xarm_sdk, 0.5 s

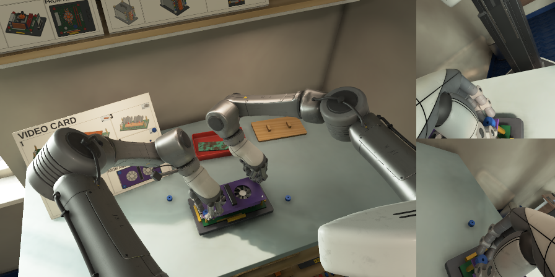R 605 -85 905, 0 0 -100, -83 -56 0, 12, tips 16 38 134, 26 65 135, 7 67 135, -11 46 60. L 527 98 904, 0 0 -100, 83 56 0, 13, tips 16 -36 134, 26 -64 135, 6 -65 135, -12 -47 60. Base. Camera 33 223 1734, 67 -19 -72, -31 -95 -3
right.set_servo_cartesian([605.5, -84.9, 905.5, 179.8, -0.2, -55.7])
right.set_gripper_position(98)
right.move_thumb(16.5, 37.6, 133.6)
right.move_index(26.3, 64.8, 135.2)
right.move_middle(7.0, 66.8, 135.2)
right.move_ring(-11.1, 46.3, 60.0)
left.set_servo_cartesian([526.7, 98.1, 904.4, -179.9, 0.1, 124.2])
left.set_gripper_position(104)
left.move_thumb(16.1, -35.5, 134.0)
left.move_index(25.5, -63.7, 134.7)
left.move_middle(6.3, -65.1, 134.6)
left.move_ring(-11.5, -46.8, 60.1)
base.move(0.0, 0.0, 0.0)

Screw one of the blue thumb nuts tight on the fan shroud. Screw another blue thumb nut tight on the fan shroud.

right.set_servo_cartesian([604.4, -83.5, 906.5, 179.8, 0.2, -2.6])
right.set_gripper_position(197)
right.move_thumb(15.4, 30.4, 133.6)
right.move_index(26.3, 70.3, 135.2)
right.move_middle(7.3, 70.8, 135.6)
right.move_ring(-11.0, 43.5, 70.0)
left.set_servo_cartesian([525.2, 98.6, 905.3, -180.0, -0.2, 177.4])
left.set_gripper_position(196)
left.move_thumb(15.1, -31.0, 134.0)
left.move_index(25.5, -70.4, 135.5)
left.move_middle(6.3, -70.6, 135.6)
left.move_ring(-10.5, -44.4, 69.0)
base.move(0.1, 0.0, 0.0)
